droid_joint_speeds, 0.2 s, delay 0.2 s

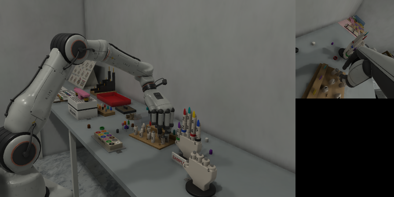R joints 7 31 82 -68 101 87, 622 -207 66, -2 -3 -100, -44 -90 4, 9, tips 21 45 176, 22 88 178, 9 62 106, -14 57 94, -30 56 84. Torso joints 353. Base. Camera -328 -705 508, 82 50 -26, 53 -85 2

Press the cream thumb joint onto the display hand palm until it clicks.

[0.00, 0.03, 0.03, 0.03, -0.07, 0.07, 0.97, 0.000, 0.011, 0.000, 0.001, -0.010, 0.000, 0.000, 0.000, 0.000, 0.000, 0.000, 0.000, 0.000, 0.000, 0.000, 0.000, 0.000, 0.000, 0.00]
